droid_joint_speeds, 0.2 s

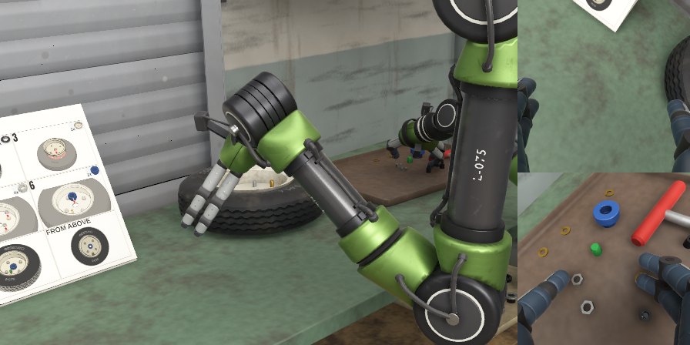R joints 17 7 100 18 -43 105, 658 -428 32, 52 -57 -64, -80 -58 -13, 69, tips 0 -44 146, 12 43 147, -12 41 147. L joints 24 -2 140 48 -93 105, 499 297 152, 58 10 -81, 43 -88 20, 126, tips 0 75 146, 12 -74 146, -12 -74 146. Torso joints 587. Base. Camera -339 933 505, 72 -63 -29, -67 -75 -4

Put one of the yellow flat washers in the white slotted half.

[0.02, -0.18, 0.21, 0.01, -0.04, -0.01, 0.44, 0.000, 0.000, 0.000, 0.000, 0.000, 0.000, 0.000, 0.005, -0.001, 0.00, 0.00, 0.00, 0.00, 0.00, 0.00, 0.00, 0.000, 0.000, 0.000, 0.000, 0.000, 0.000, 0.000, 0.000, 0.000, 0.000, 0.000, 0.000, 0.00]
